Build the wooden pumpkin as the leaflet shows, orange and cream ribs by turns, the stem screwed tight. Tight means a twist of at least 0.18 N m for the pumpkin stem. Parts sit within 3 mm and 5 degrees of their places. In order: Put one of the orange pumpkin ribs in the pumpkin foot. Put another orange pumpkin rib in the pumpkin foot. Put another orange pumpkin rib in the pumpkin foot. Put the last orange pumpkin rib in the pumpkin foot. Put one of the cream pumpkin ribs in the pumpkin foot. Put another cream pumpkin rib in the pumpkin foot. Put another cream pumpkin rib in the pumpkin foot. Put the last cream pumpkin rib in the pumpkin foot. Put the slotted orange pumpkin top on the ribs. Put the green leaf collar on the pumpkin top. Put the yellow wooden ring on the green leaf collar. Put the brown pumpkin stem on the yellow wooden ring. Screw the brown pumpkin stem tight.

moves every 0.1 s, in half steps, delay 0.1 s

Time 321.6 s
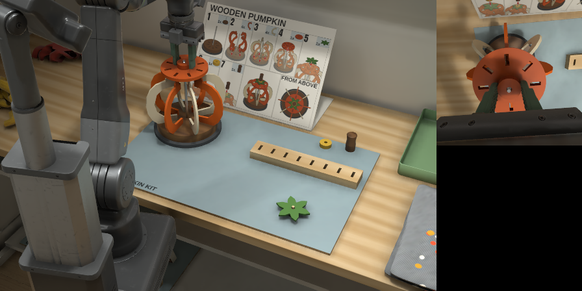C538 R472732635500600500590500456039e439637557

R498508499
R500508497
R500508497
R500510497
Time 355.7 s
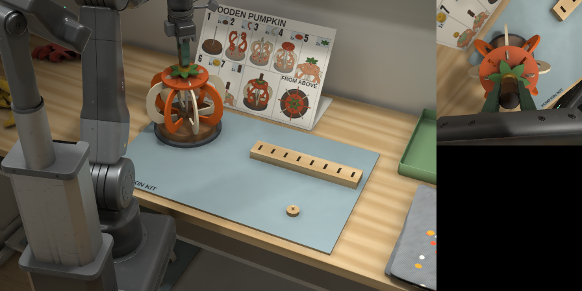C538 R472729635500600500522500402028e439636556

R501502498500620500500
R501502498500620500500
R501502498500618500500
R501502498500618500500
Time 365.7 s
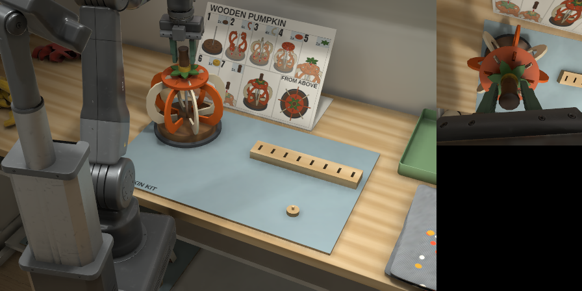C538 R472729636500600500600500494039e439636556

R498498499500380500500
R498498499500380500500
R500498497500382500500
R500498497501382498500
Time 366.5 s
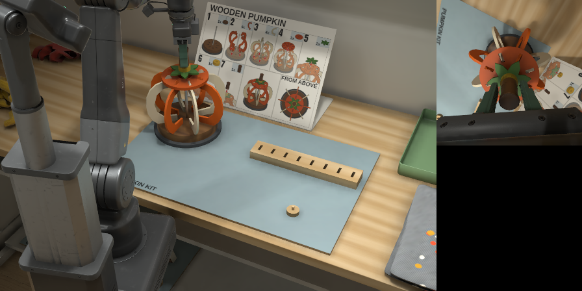C538 R472729635500600500483500599039e439636556

R500498497500382500500
R498500499500390500462
R498498499500430500500
hold
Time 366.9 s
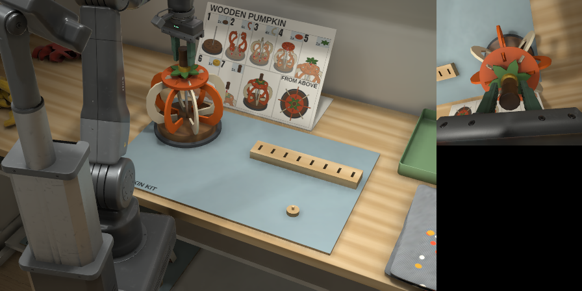C538 R472729635500600500414500551039e439637556

hold
hold
hold
hold
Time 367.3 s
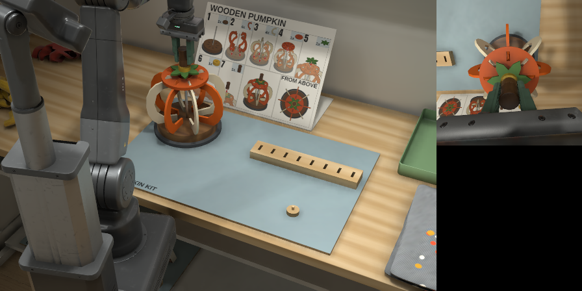C538 R472729635500600500409500541028e439637556

hold
R500500497500550500500
R500500497501600498500
R500500497501616498500
R500500497500618500500
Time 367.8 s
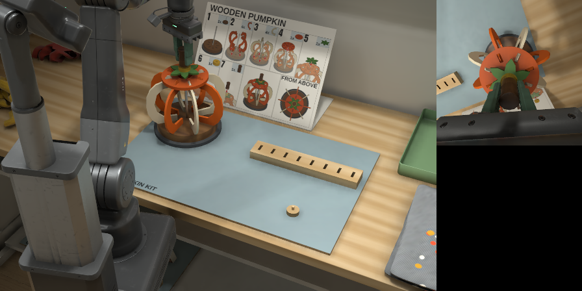C538 R472729635500600500438500579028e439636556

R500500497500618500500
R500500497501618498500
R500500497501618498500
R500500497500618500500
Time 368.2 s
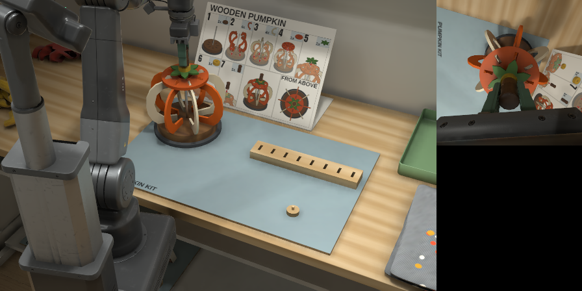C538 R472729635500600500523500597028e439636556

R500500497500618500500
R500500497500620500500
R501500498500620500500
R501500498500618500500
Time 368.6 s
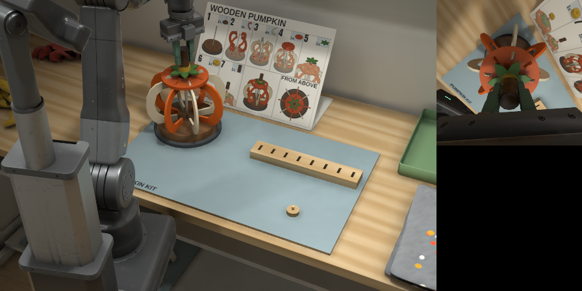C538 R472729635500600500591500542028e439636556

R501500498500618500500
R501500498500618500500
R501500498500618500500
R501500498500620500500
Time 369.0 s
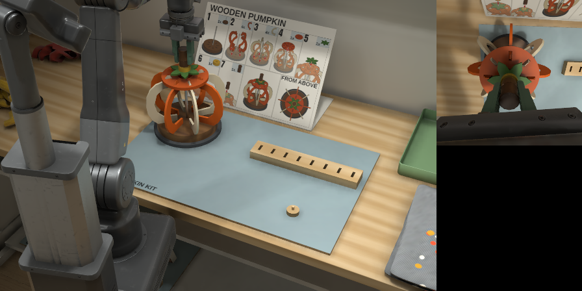C538 R472729635500600500590500456028e439636556

R501500498500620500500
R501500498500618500500
R500500497500618500500
R500500497500618500500
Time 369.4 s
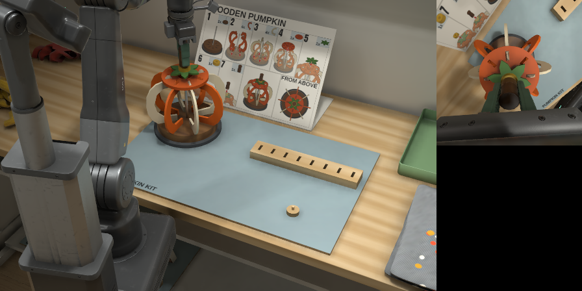C538 R472729635500600500521500402028e439636556

R500500497500618500500
R501500498500618500500
R501500498500620500500
R500500497500620500500
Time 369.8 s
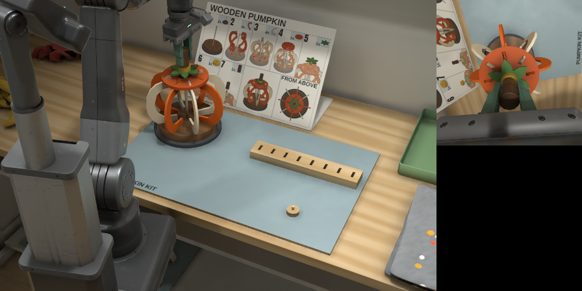C538 R472729635500600500437500423028e439636556

R500500497500618500500
R500500497500610500500
R500500497500568500500
R500500497500524500500
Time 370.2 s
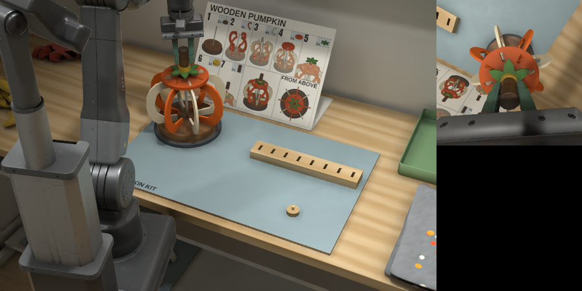C538 R472729635500600500400500494028e439637556

hold
hold
R500500497500500500511
hold
hold
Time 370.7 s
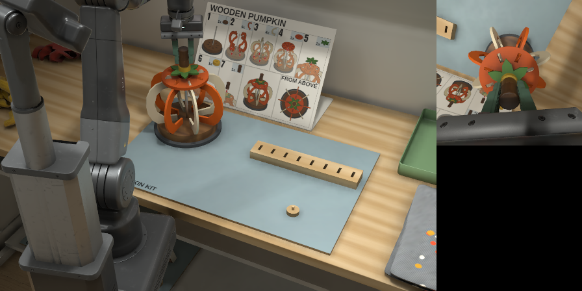C538 R472729635500600500400500499028e439637556

hold
R500498500502492501500
R500498500502450501500
R500498497500406500500
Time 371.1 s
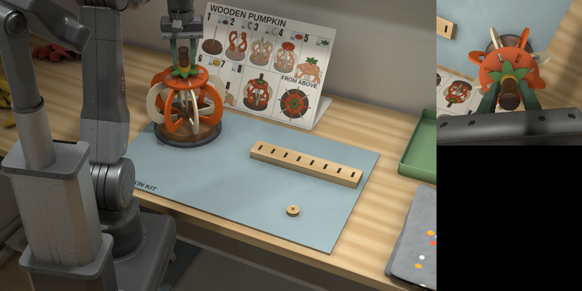C538 R472730635499600500400499496039e439637556

R500498497500386500500
R498498499500382500500
R498500499500380500500
R498500499500380500500
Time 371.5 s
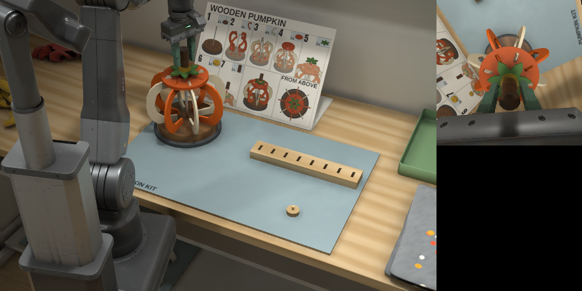C538 R472729635500600500432499426039e439637556

R500498497500382500500
R500498497500382500500
R500498497500382500500
R498498499500382500500
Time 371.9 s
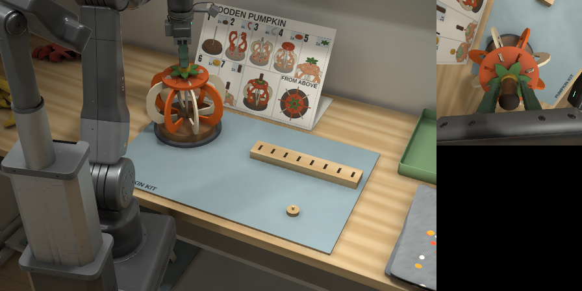C538 R472730635500600500516500401039e439637556

R498498499500382500500
R498500499500382500500
R501500498500382500500
R501498498500380500500
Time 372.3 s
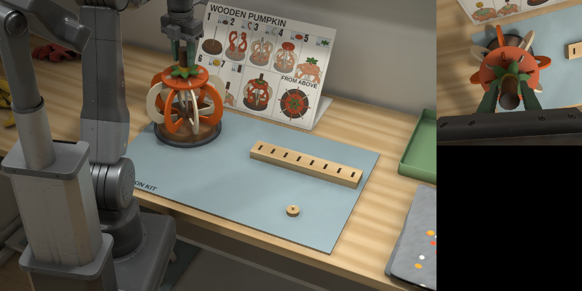C538 R472730635500600500587500451039e439636556

R500498497500380500500
R498498499500382500500
R498500499500382500500
R500500497500382500500
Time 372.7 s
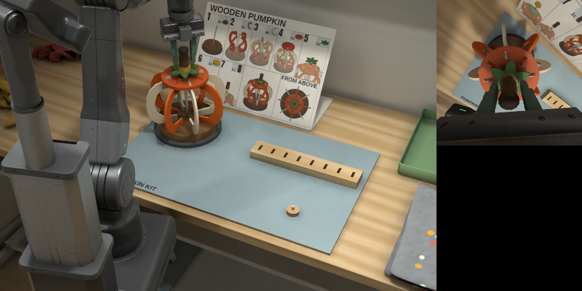C538 R472729635500600500592500538039e439636556

R500498497500382500500
R498498499500382500500
R498498499500382500500
R500500497500382500500
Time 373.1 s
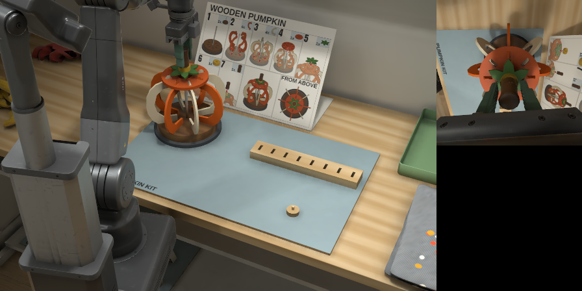C538 R472729635500600500528500596039e439637556

R500500497500382500500
R498498499500382500500
R498498499500380500500
R500498497502390501462
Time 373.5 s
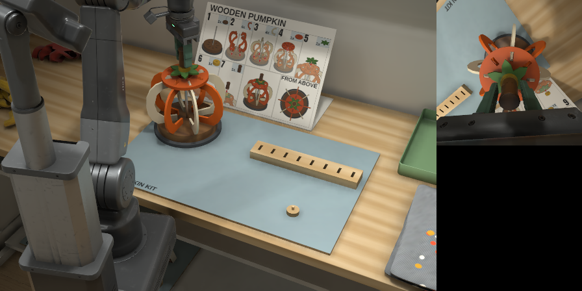C538 R472730635500600500442500582039e439637556

R501500498502432501500
R501498498500476500500
R498498499
hold
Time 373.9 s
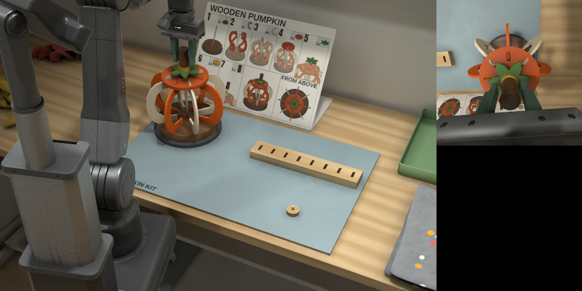C538 R472730635499600500409500541037e439637556

hold
hold
hold
R500500497501550498500
R500500497501600498500
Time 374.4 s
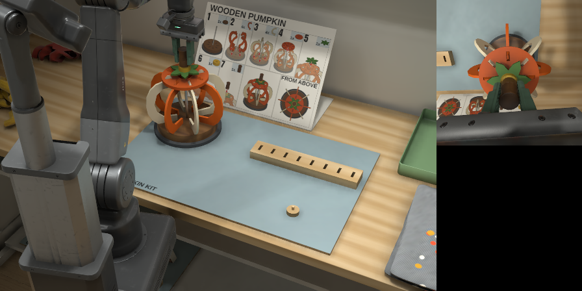C538 R472729635500600500411500545028e439637556

R500500497500616500500
R500500497500618500500
R500500497500618500500
R500500497500618500500
